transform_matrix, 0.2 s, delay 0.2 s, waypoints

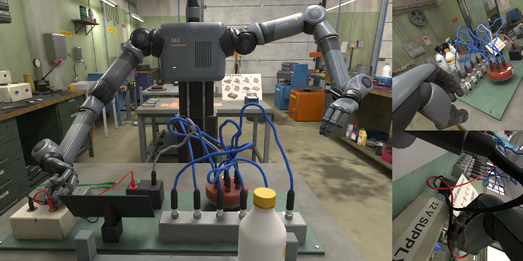R 692 -329 106, 96 7 -29, -5 100 6, 4, tips 16 36 123, 24 57 125, 6 56 125, -13 42 60. L 419 470 222, 17 -39 -90, -82 45 -35, 24, tips 16 -27 124, 25 -67 125, 6 -67 125, -13 -41 66. Base. Camera 1281 106 473, -96 -8 -28, -8 100 -1
right matrix: -0.292 -0.050 0.955 0.692 0.044 0.997 0.066 -0.329 -0.955 0.062 -0.289 0.106; gripper: 0.004; thumb: 0.016 0.036 0.123; index: 0.024 0.057 0.125; middle: 0.006 0.056 0.125; ring: -0.013 0.042 0.060
left matrix: -0.540 -0.825 0.168 0.419 -0.804 0.447 -0.391 0.470 0.247 -0.347 -0.905 0.222; gripper: 0.024; thumb: 0.016 -0.027 0.124; index: 0.025 -0.067 0.125; middle: 0.006 -0.067 0.125; ring: -0.013 -0.041 0.066
base: 0.000 0.000 0.000

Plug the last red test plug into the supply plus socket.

right matrix: -0.295 -0.050 0.954 0.686 0.044 0.997 0.066 -0.331 -0.954 0.061 -0.292 0.101; gripper: 0.000; thumb: 0.018 0.043 0.122; index: 0.024 0.053 0.123; middle: 0.006 0.054 0.123
left matrix: -0.540 -0.825 0.168 0.420 -0.804 0.447 -0.391 0.470 0.248 -0.346 -0.905 0.222; index: 0.025 -0.066 0.125; middle: 0.006 -0.066 0.125; ring: -0.013 -0.041 0.065
base: 0.000 0.000 -0.001
